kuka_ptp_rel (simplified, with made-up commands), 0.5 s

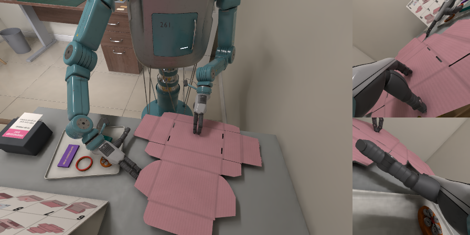R joints 46 34 -41 50 101 -41 -68, 601 -280 708, 15 19 -97, 71 66 24, 96, tips 122 1 31, 27 143 97, 5 154 102. L joints 16 13 -41 107 -10 -56 32, 476 43 752, 25 -8 -97, -92 30 -26, 91, tips 12 6 125, 21 -97 127, 4 -102 125. Torso joints 273. Base. Camera 886 -166 1333, -61 17 -77, 21 98 5

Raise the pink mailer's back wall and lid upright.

R: PTP_REL {A1 5.65, A2 -3.99, A3 -7.26, A4 2.03, A5 -10.93, A6 4.80, A7 10.54}
R: SET_index({index_x -0.5, index_y -0.8, index_z 1.7})
L: PTP_REL {A1 5.71, A2 -1.77, A3 -0.38, A4 -2.69, A5 8.15, A6 -10.51, A7 -3.62}
L: GRIP(75.5)
